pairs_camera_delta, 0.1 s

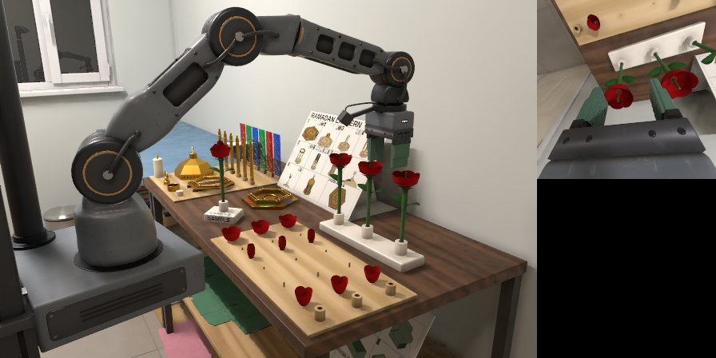R 258 -46 943, 3 96 28, -42 -24 87, 66. Base. Camera 476, -2 -96 -28

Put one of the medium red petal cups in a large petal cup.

position x=-45 y=+1 z=+23 rotation rx=+0.0 ry=-0.6 rz=-0.2 grip=-4 | base forward=+0 left=+0 turn_left=+0.0
